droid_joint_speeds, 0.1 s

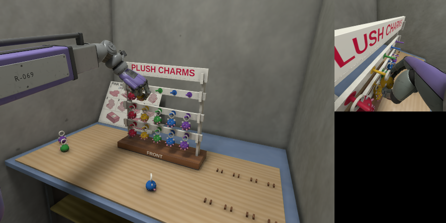R joints -10 97 96 -35 -76 104, 729 22 309, 44 13 -89, 14 -99 -7, 32, tips 15 23 122, 23 69 123, 6 70 122, -8 28 65, -17 31 56. Torso joints 695. Base. Camera 16 -500 515, 84 46 -30, 49 -87 4

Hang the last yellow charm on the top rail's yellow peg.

[-0.02, -0.01, -0.020, -0.06, 0.08, -0.02, 0.82, 0.000, 0.000, 0.000, 0.000, 0.000, 0.000, 0.000, 0.000, 0.000, 0.000, 0.000, 0.000, 0.000, 0.000, 0.000, 0.000, 0.000, 0.000, 0.00]
